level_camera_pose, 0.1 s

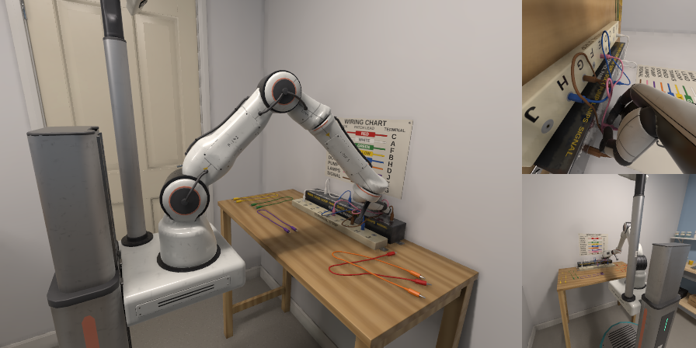R 493 378 956, 79 54 29, -34 -1 94, 0, tips 25 51 155, 27 78 157, 9 63 91, -14 61 81, -31 59 73. Base. Camera 472, 0 24 97, 100 -1 0
R623595489579554529466499594000t500500500i500500500m500500500r500500500l500500500 B500500500

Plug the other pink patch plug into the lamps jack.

Rt500504498i501496498
